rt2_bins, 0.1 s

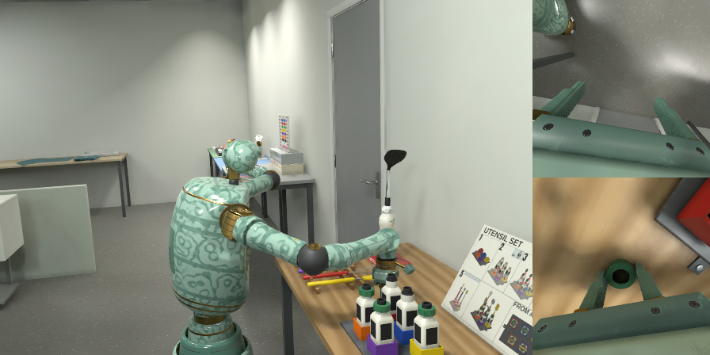R 571 -389 816, 1 0 -100, -69 -72 -1, 45. L 196 677 965, 0 0 -100, 0 100 0, 110. Base. Camera -64 -1811 1502, 17 97 -16, 98 -18 -5

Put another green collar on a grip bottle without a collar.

0 128 128 128 129 129 128 244 128 128 128 128 128 128 0 128 128 128
